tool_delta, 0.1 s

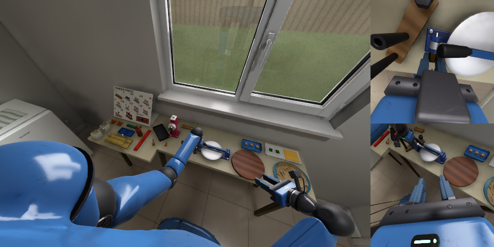R 348 579 207, -29 64 71, 92 0 38, 36. L 85 805 522, 6 98 16, 94 0 -34, 20. Base. Camera 858, 0 72 69, 100 0 0

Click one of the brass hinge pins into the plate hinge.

R500500501 L502500500500500500516 B500500500
